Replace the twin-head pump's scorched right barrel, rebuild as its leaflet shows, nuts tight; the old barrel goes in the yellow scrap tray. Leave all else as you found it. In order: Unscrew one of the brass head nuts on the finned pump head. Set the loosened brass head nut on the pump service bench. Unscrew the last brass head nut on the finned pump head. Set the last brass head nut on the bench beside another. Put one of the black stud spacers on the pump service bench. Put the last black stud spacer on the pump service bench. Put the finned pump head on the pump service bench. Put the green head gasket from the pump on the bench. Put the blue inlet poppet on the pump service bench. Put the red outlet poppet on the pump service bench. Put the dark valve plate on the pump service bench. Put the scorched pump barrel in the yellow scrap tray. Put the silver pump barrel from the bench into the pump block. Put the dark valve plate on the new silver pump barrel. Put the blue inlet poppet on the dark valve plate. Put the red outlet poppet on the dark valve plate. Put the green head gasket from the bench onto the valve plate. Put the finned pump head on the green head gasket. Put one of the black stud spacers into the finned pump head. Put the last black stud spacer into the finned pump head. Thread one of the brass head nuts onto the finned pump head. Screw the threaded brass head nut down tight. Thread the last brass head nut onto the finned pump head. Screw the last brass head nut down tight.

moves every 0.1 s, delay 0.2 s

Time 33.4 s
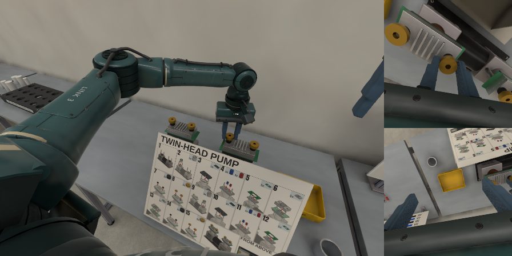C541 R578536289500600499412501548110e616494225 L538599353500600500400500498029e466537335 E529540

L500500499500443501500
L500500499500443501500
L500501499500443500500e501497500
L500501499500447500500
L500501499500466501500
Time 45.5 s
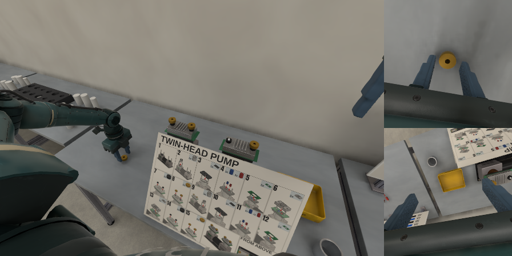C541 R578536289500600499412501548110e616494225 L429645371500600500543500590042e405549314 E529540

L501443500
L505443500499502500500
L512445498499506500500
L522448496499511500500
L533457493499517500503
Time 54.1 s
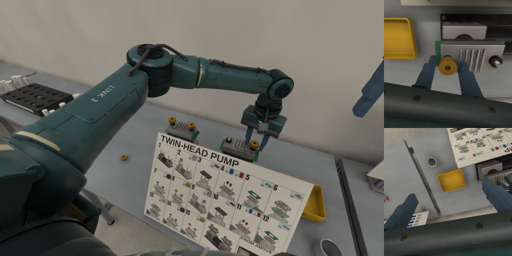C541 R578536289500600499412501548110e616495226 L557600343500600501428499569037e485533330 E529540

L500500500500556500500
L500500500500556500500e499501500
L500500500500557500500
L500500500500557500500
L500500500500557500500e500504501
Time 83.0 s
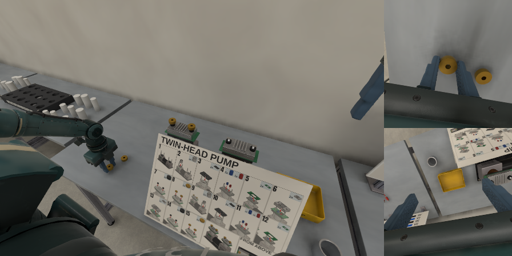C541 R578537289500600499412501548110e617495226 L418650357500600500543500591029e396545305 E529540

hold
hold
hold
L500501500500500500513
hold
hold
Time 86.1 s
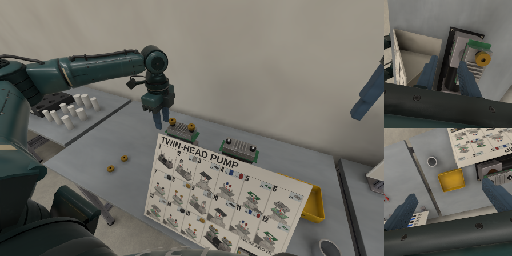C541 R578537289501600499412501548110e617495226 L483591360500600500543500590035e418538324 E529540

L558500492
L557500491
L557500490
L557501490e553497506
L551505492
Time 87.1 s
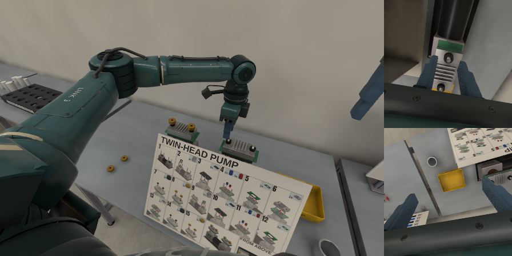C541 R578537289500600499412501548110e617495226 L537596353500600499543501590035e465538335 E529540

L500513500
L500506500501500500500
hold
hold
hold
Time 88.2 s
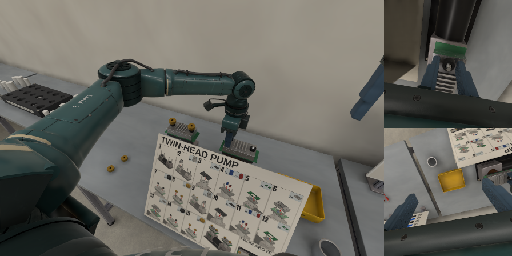C541 R578537289500600499412501548110e617495226 L538605353500600500543500590023e466543335 E529540

hold
L500501501
L500494501
L500486501
L498474501e497484500
L494468501
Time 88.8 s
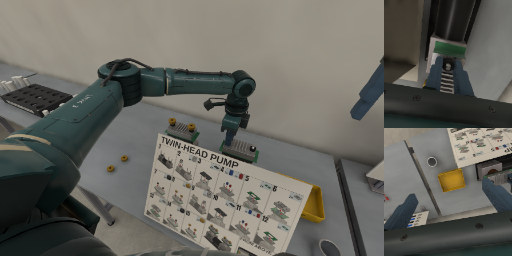C541 R578537289500600499412501548110e617495226 L538603353500600500543500590019e466542335 E529540

L482475503
L469487506
L454496509
L446498510499500500500
L443500510e449500493
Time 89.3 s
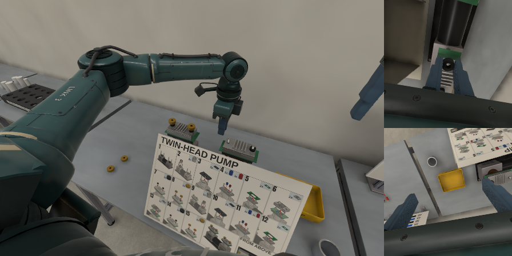C541 R578538289500600499412501548110e617495226 L529593354500600501543499590019e459536335 E529540

L442500510e449499489
L442500511e451500486
L442500511e455502484
L442500511e456503481
L442500510e459503479
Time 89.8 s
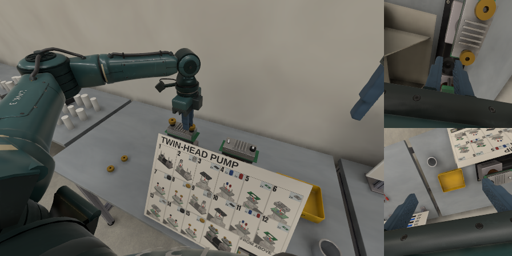C541 R578538289500600499412501548110e617496226 L499592360501600500543500590019e433537331 E529540

L442500510e463502478
L442500511
L442500511
L442500511
L443500511
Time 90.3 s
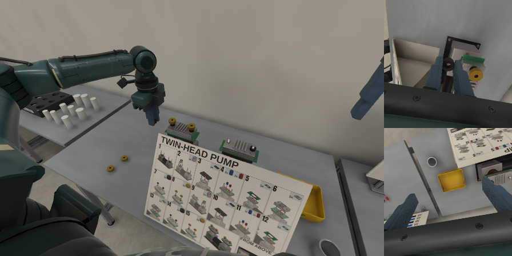C541 R578537289500600499412501548110e617495226 L468592365501600500543500590019e411538320 E529540

L442500511
L442503510
L443507510
L446516510
L451526509
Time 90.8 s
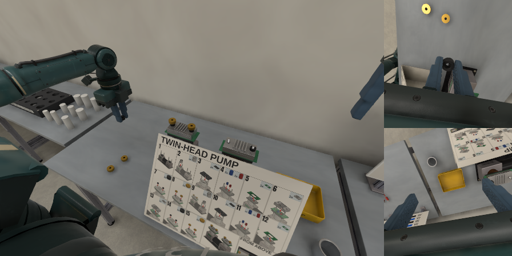C541 R578537289500600499412501548110e617495226 L438593371501600500543500590019e399540309 E529540

L461539507
L472548505
L483556502
L492557501
L498558500e510506514
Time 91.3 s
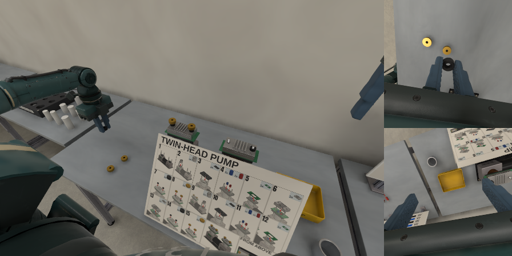C541 R578537289500600499412501548110e617495226 L417612374500600500543500590019e396543304 E529540

L500557500
L501554500
L500550498
L500537499
L500524500
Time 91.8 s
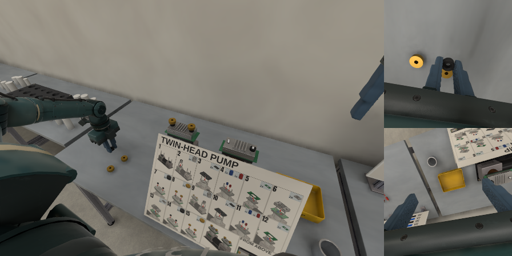C541 R578537289500600499412501548110e617495226 L417641375501600500543500590019e402547311 E529540

L500514500
L500510500
L500505500
hold
hold
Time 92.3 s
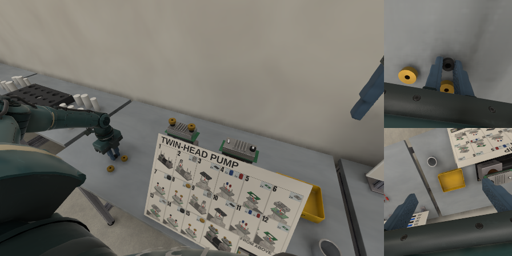C541 R578537289500600499412501548110e617495226 L416652375500600500543500590019e406553315 E529540

L500500500500500500514
hold
hold
hold
L501499500
L501492500
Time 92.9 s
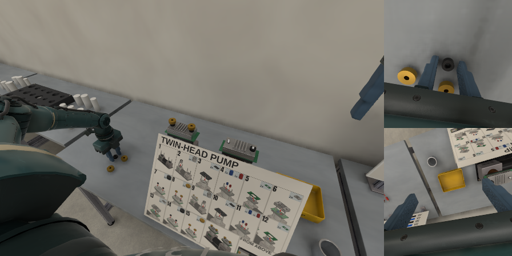C541 R578537289500600499412501548110e617495226 L416652375501600500543500590033e407553315 E529540

L500481500
L499464500
L500451500
L500444501
L501443501
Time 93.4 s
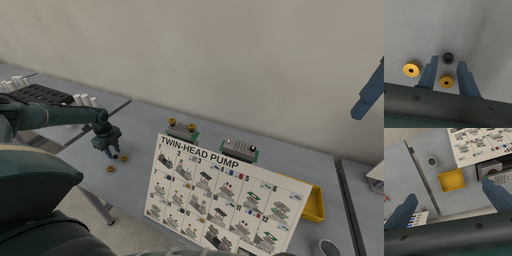C541 R578537289500600499412501548110e617495226 L417644375500600500543500590033e403550312 E529540

L502442500
L505442499
L512444498
L521447497499500500503
L532455494
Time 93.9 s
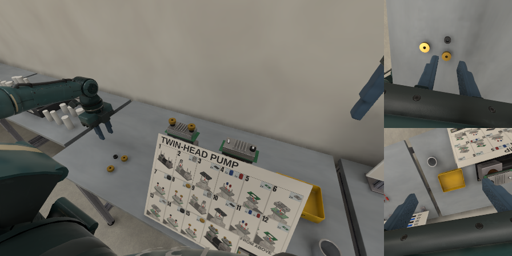C541 R578537289500600499412501548110e617495226 L417614374500600501543499590033e396543304 E529540

L543464491
Re500500500 L550476489e509493511
L554485488
L557493488
L557499487
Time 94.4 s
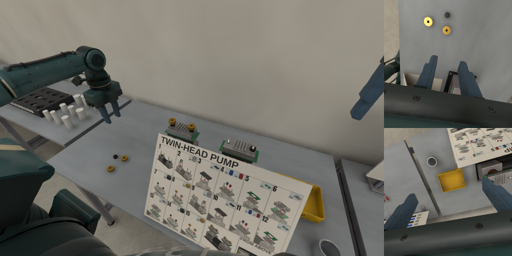C541 R578537289500600499412501548110e617495226 L435593371500600500543500590036e397540306 E529540

L558501487
L557500487
L557500487
L557500487e531493523
L557500487
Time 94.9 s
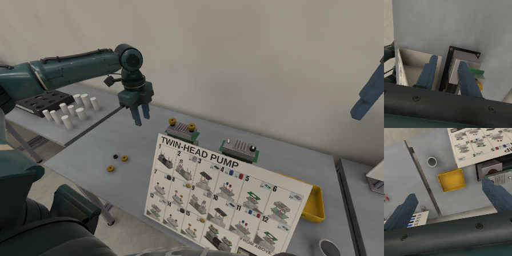C541 R578537289501600499412501548110e617495226 L465591364500600500543500590036e407538317 E529540

L557500488
L557501488
L557500487
L557500487
L557500487e547494513
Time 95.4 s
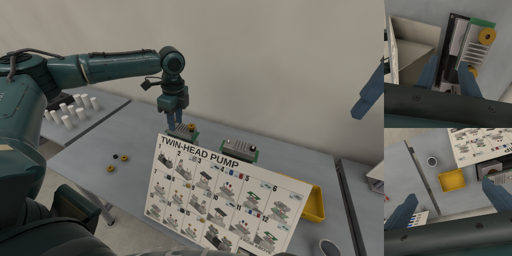C541 R578537289500600499412501548110e617495226 L494591358500600500543500590036e426536329 E529540

L557500487
L556500488501500500500
L557500487
L557500488
L556500488
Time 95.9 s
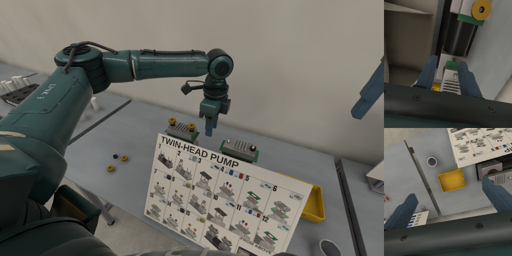C541 R578537289501600499412501548110e617495226 L524591351499600500543501590036e452534335 E529540

L555502488e553501492
L545510490e544503491
L532518493e532508492
L517526496e516513495
L507527499e506514498
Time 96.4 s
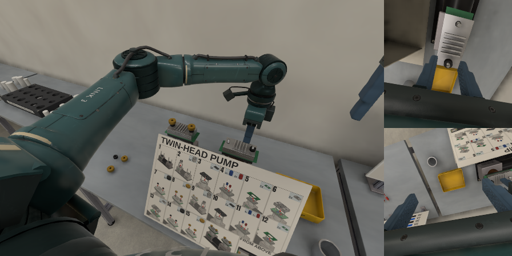C541 R578538289500600499412501548110e617496226 L552593345499600499543501590036e479537333 E529540

L502523500e501511500
L500517500
L499511500
hold
hold
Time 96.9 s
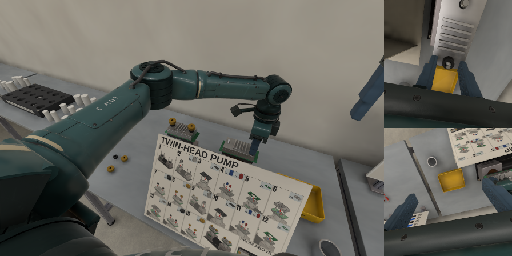C541 R578538289500600499412501548110e617495226 L557605343500600500543500590036e484542331 E529540

L500502501500500500500
L500502501500500500464
hold
hold
hold
hold
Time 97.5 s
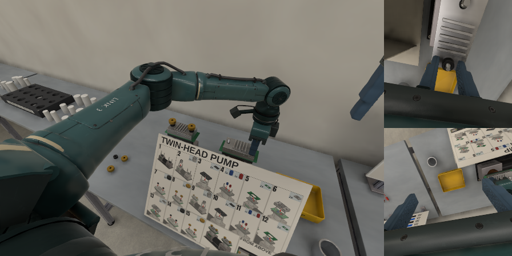C541 R578538289500600499412501548110e617495226 L557605344500600500543500590025e484542331 E529540

hold
L499501500
L499495500
L499487500
L499475501
L496469501
L486474505
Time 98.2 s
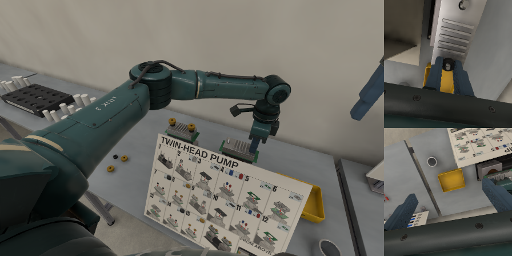C541 R578538289500600499412501548110e617495226 L557603344500600500543500590019e484541331 E529540

L474485510
L461494515e463495509
L452498518e454495508
L447500519e452497506
L446501519e452501503
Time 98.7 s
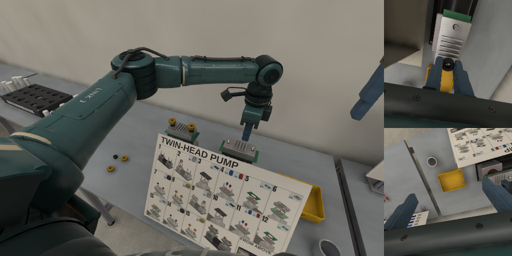C541 R578538289500600499412501548110e617495226 L547593347500600500543500590019e474536334 E529540

L447500519e454501500
L447500519e456501497
L447500519e457499494
L447500519
L447500519
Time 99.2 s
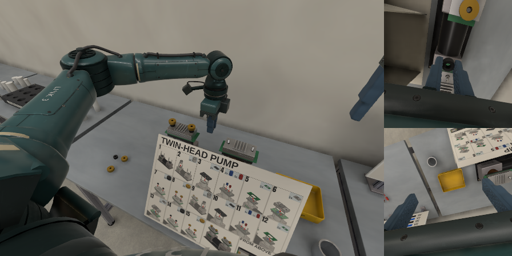C541 R578538289500600499412501548110e617496226 L520593357500600500543499590019e448536335 E529540

L447500519
L447500519
L447500519
L447500519
L447500519e476499487
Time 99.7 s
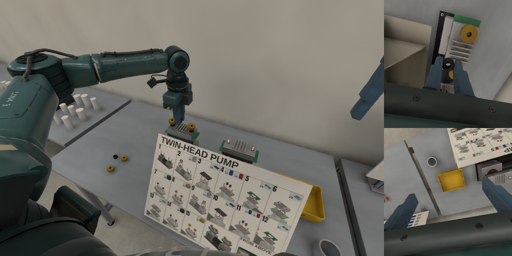C541 R578537289500600499412501548110e617495226 L492592367501600500543500590019e427537329 E529540

L447500520
L448501520
L447505519
L449512518
L453522517
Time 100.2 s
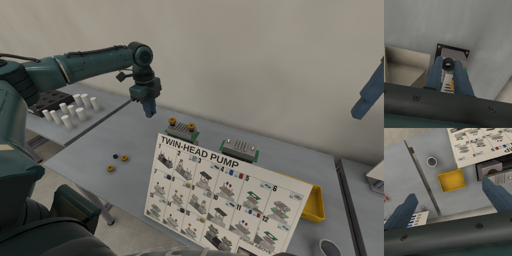C541 R578537289500600499412501548110e617495226 L464592377501600500543500590019e414538322 E529540

L460532514
L469543511
L479550507e502509502
L489554503
L495555501
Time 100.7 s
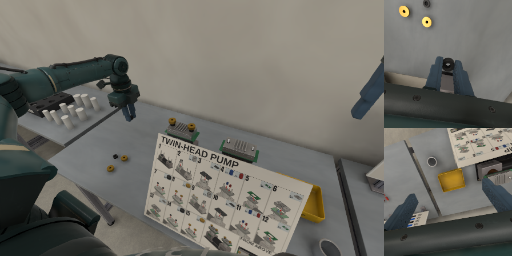C541 R578537289500600499412501548110e617495226 L442606385501600500543500590019e409542318 E529540

L499557500
L500555500
L501551500
L500545500
L500533499
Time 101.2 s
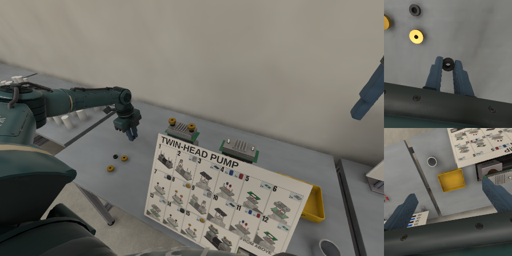C541 R578537289500600499412501548110e617495226 L439635386500600500543500590019e415551322 E529540

L500521499
L500513500e507504503
L500509500
L500505501
L500502500
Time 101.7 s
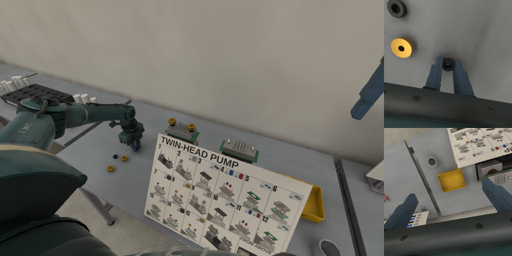C541 R578537289500600499412501548110e617495226 L439651386500600500543500591019e421559324 E529540

hold
hold
L500501500500500500514
hold
hold
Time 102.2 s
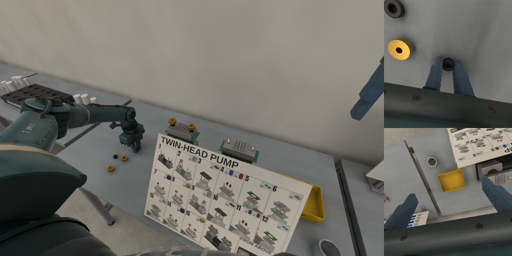C541 R578537289500600499412501548110e617495226 L439652386501600500543500590019e421559324 E529540

hold
L501496500
L501489501
L500475501
L500460500
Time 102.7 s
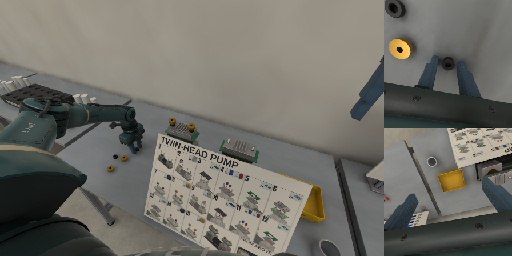C541 R578537289500600499412501548110e617495226 L439651386501600500543499590033e421559324 E529540

L499449500
L500445500
L500444500
L502444500e489480494
L506445499e493480497
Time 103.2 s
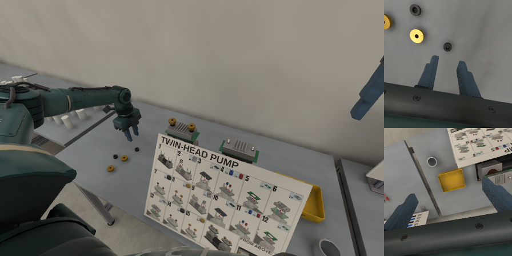C541 R578537289500600499412501548110e617495226 L439625386500600501543499590033e411548320 E529540

L512447497e497484499
L521451493499500500538
L530458490
L540467487
L547477484
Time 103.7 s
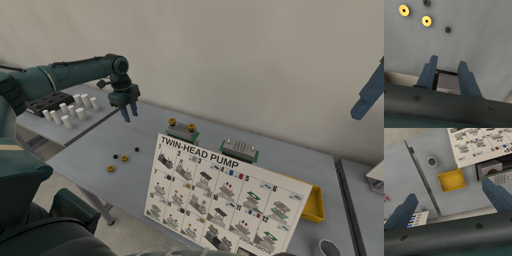C541 R578537289500600499412501548110e617495226 L445600384501600500543499590040e409541318 E529540

L551486482
L552494481
L553498482e522495514
L554500481e524494514
L554500481
